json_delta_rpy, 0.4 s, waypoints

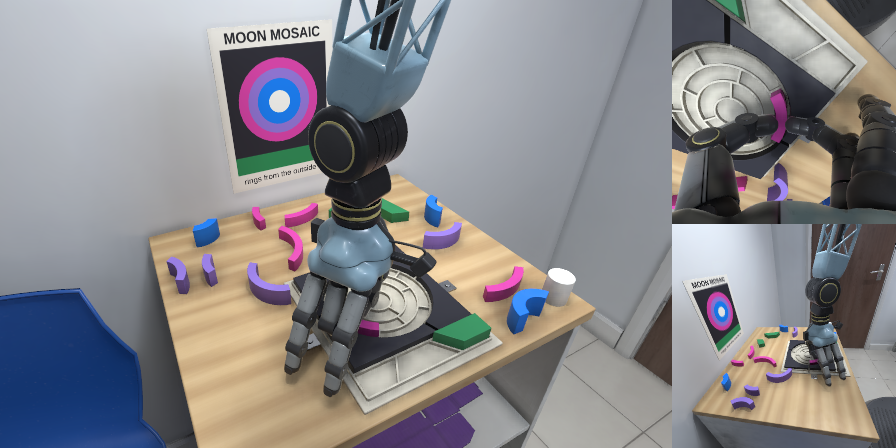R 551 63 30, -2 1 -100, -64 77 2, 8, tips 0 -20 158, 30 103 173, 0 12 160, -30 103 173. Base. Camera 161 209 470, 80 -25 -55, -30 -95 -1

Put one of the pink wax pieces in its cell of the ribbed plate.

{"arm": {"position": {"x": 0.1, "y": 0.0, "z": 5.1}, "grip": 0.08, "thumb": {"thumb_x": 0.0, "thumb_y": -2.8, "thumb_z": 0.1}, "index": {"index_x": 0.0, "index_y": 3.0, "index_z": -2.0}, "middle": {"middle_x": 0.0, "middle_y": 3.8, "middle_z": 0.0}, "ring": {"ring_x": 0.0, "ring_y": 3.0, "ring_z": -2.0}}}
